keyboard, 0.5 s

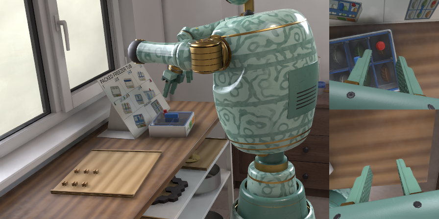R 72 580 2250, 0 100 0, 25 0 97, 40. L -32 584 2044, -32 91 25, 61 0 79, 40. Base. Camera 740, -3 31 95, 100 9 0

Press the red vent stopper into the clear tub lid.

L> d22 r17 s9
